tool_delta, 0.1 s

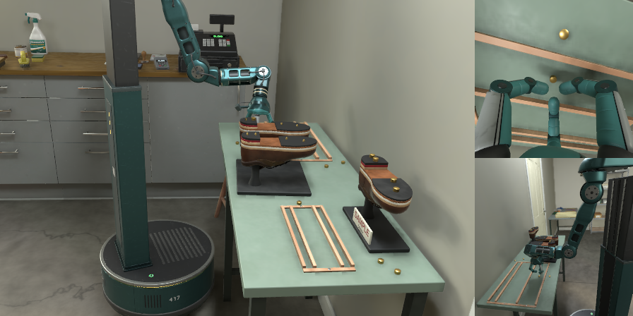R 105 614 1736, 0 100 0, 18 0 98, 20, tips 0 -18 136, 16 9 136, -16 9 136. Base. Camera 657, 1 39 92, 100 -3 0

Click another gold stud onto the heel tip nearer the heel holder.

R499500503500500500501i500500500m500500500 B500500500
